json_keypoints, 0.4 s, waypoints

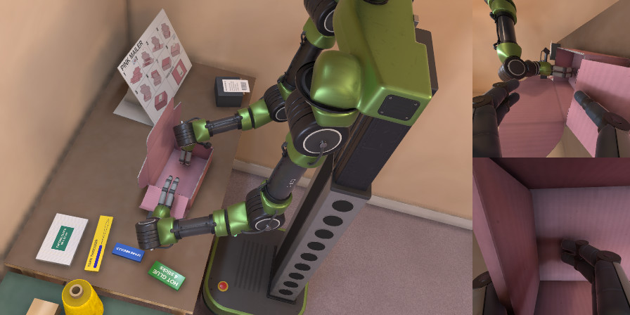R 418 -127 17, 0 -3 -100, 3 100 -3, 46, tips 0 -40 145, 12 24 144, -12 22 144. L 413 115 129, -3 -99 -10, 0 10 -99, 85, tips 0 45 147, 12 -57 147, -12 -57 146. Base. Camera 213 877 1372, 1 -62 -79, -97 -20 14
{"right": {"points": [417.5, -123.6, 137.3, 416.9, -160.0, 18.3, 418.7, -94.3, 16.4], "thumb": [0.0, -40.3, 144.8], "index": [11.5, 23.6, 143.8], "middle": [-11.5, 21.5, 143.9]}, "left": {"points": [415.7, 234.7, 141.6, 412.9, 120.8, 76.9, 412.4, 109.9, 181.6], "thumb": [0.0, 45.4, 146.9], "index": [11.5, -56.8, 147.0], "middle": [-11.5, -57.2, 146.5]}, "base": [0.0, 0.0, 0.000]}

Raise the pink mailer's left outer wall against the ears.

{"right": {"points": [415.9, -121.6, 127.6, 414.7, -161.5, 8.9, 416.5, -89.9, 6.4], "thumb": [0.0, -38.8, 145.8], "index": [11.5, 31.6, 146.7], "middle": [-11.5, 29.5, 146.8]}, "left": {"points": [415.9, 234.2, 138.6, 412.9, 122.3, 58.9, 412.6, 107.6, 191.9], "thumb": [0.0, 74.5, 140.8], "index": [11.5, -57.1, 147.0], "middle": [-11.5, -57.0, 147.2]}, "base": [0.0, -0.1, 0.000]}
